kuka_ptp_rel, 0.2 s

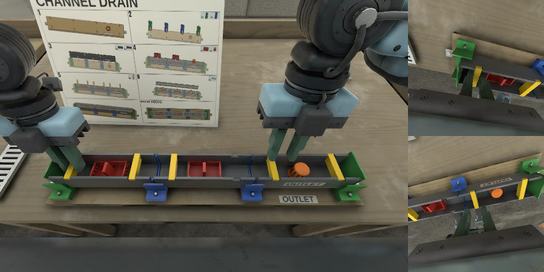R joints 132 39 -88 122 -64 95 -96, 360 -139 131, -26 0 -97, 0 -100 0, 24. L joints 125 61 -90 126 107 -98 66, 362 264 80, -26 0 -97, 0 -100 0, 14. Torso joints 347. Base. Head 0 56. Camera 205 0 415, 56 0 -83, 0 -100 0

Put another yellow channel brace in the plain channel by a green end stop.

R: PTP_REL {A1 0.01, A2 0.05, A3 0.01, A4 0.06, A5 0.01, A6 -0.01, A7 0.01}
L: PTP_REL {A1 0.08, A2 -0.11, A3 0.05, A4 -0.16, A5 0.30, A6 -0.18, A7 -0.01}
L: GRIP(24.0)
